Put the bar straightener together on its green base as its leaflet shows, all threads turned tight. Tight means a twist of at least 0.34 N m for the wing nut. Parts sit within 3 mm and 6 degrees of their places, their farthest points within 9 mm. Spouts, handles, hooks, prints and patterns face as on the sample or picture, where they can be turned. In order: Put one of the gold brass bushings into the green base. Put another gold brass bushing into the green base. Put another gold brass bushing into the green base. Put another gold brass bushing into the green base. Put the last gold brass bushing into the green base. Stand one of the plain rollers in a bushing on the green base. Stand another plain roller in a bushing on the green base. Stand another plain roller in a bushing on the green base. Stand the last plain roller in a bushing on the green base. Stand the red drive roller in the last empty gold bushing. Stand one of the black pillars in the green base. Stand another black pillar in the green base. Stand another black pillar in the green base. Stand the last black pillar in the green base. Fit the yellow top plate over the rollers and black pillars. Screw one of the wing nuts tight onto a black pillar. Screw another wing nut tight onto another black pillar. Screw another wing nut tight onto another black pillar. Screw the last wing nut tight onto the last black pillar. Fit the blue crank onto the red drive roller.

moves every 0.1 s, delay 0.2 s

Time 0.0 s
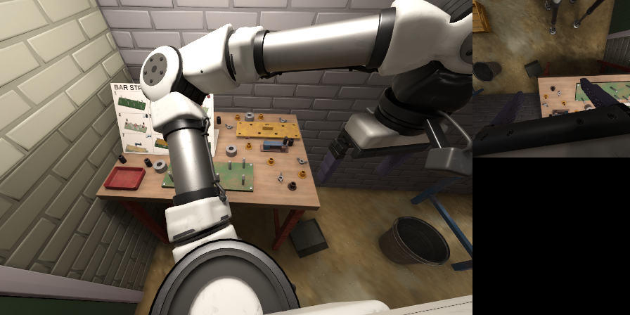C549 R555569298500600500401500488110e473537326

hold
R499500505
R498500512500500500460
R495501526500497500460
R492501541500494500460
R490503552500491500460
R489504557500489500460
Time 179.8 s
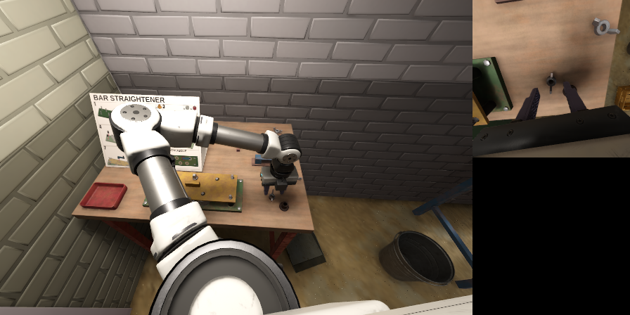C549 R535645333500600500600500505047e449561322

R500501500
R500501501500499500500
hold
hold
hold
R500505501
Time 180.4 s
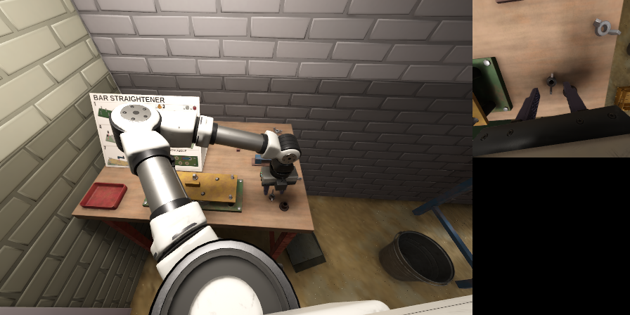C549 R535646333500600500600500506047e449561322

R500510502
R500517502
R500521501
R500519500
R500514500
R500507500
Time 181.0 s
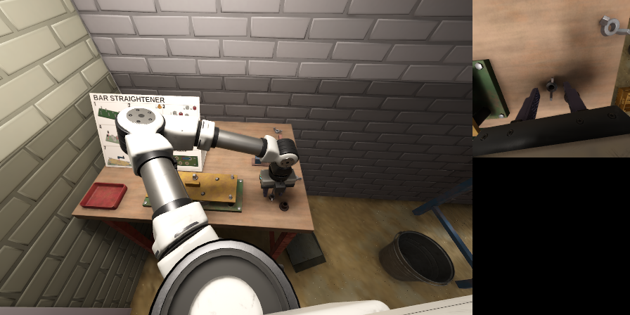C549 R535653333500600500600500505047e450566324

hold
hold
R500500500500500500460
R500500500500500500460
R500500500500500500460
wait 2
R500500500500500500462
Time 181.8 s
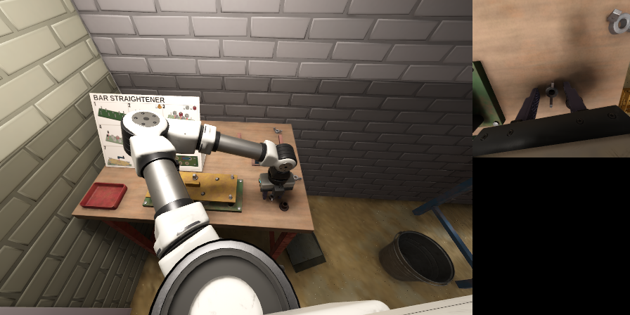C549 R535656333500600500600500505047e450567324

hold
hold
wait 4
R500493500
R500485500500499500500
R498474500500495500500
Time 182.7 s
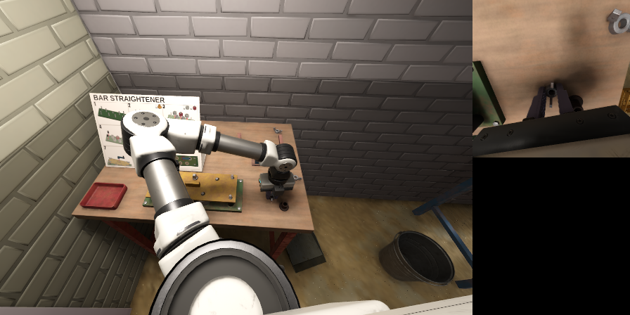C549 R535656333500600500600500505021e450567324

R497466499500489500500
R494463499500485500500
R492465498500482500500
R487469497500481500500e484484484
R483471496500481500500
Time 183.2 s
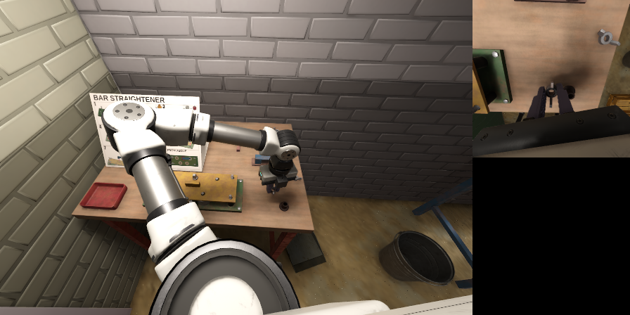C549 R533641333500600500598500522021e447559321

R478475496499481500500
R474480495499480500500
R470487494500480500500
R468492493500481501500
R467496492500481501500
